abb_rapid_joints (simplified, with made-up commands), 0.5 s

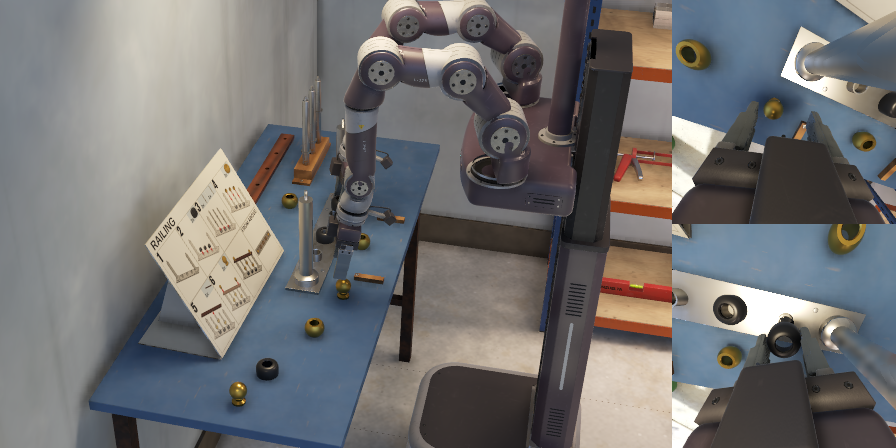R joints -23 48 27 91 1 1 -1, 450 -24 65, 18 8 -98, 38 -92 0, 45. L joints 14 37 35 108 -2 -10 2, 386 266 81, 17 3 -98, 22 -97 0, 70. Torso joints 786. Base. Camera -27 2129 1415, 19 -82 -54, -97 -23 1
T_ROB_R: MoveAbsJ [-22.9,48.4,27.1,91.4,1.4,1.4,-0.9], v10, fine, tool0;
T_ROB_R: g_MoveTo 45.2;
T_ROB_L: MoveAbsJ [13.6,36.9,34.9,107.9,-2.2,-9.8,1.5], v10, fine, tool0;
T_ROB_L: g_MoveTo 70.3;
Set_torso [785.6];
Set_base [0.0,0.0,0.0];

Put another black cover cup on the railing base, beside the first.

T_ROB_R: MoveAbsJ [-22.7,50.3,25.7,88.5,-0.4,3.5,0.7], v40, fine, tool0;
T_ROB_R: g_MoveTo 35.3;
T_ROB_L: MoveAbsJ [30.5,42.2,31.7,97.5,-1.6,-8.0,0.8], v300, fine, tool0;
Set_base [0.1,0.0,0.0];
